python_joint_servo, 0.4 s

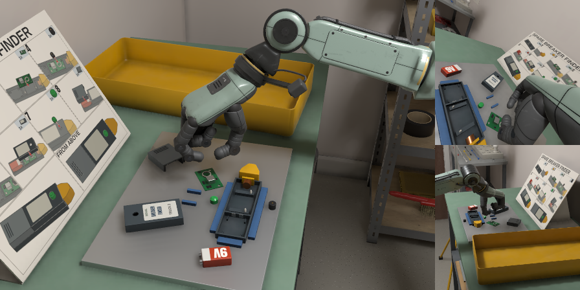R joints 23 6 97 21 -66 -31, 607 -127 62, 8 1 -100, 99 11 8, 8, tips 22 37 128, 24 75 130, 8 52 90, -13 49 80. Torso joints 791. Camera 722 608 600, -15 -81 -56, -98 18 0
arm.servo_j([0.396, 0.102, 1.685, 0.364, -1.149, -0.543])
arm.gripper.move(0.008)
arm.move_thumb(0.022, 0.037, 0.128)
arm.move_index(0.024, 0.075, 0.130)
arm.move_middle(0.008, 0.052, 0.090)
arm.move_ring(-0.013, 0.049, 0.080)
torso.move(0.791)

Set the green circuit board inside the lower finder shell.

arm.servo_j([0.395, 0.097, 1.645, 0.370, -1.106, -0.560])
arm.move_thumb(0.023, 0.037, 0.128)
arm.move_index(0.023, 0.075, 0.131)
